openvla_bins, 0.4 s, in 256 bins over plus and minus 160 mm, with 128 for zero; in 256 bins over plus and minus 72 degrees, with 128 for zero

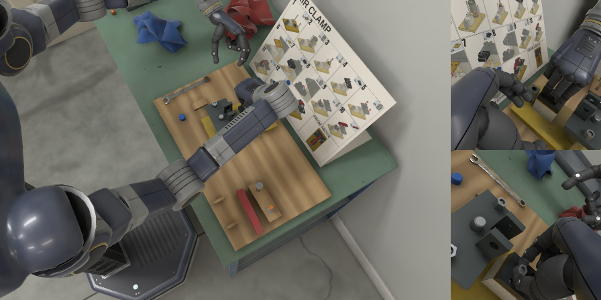R 63 -124 1067, 8 33 94, -57 -76 32, 1, tips 14 35 124, 16 58 126, 7 44 73, -10 40 65, -21 39 58. L 9 -260 1062, -9 95 31, -99 -12 7, 53, tips 15 -13 125, 24 -81 126, 7 -81 126, -10 -40 66, -21 -39 59. Base. Camera 1049, -2 -37 -93

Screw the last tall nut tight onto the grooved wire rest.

128 128 128 130 154 195 0 129 131 127 128 126 127 128 128 126 128 128 126 128 129 127 128 128 128 128 128 128 142 128 128 128 128 128 128 128 128 128 128 128 128 128 128 128 128 128 128
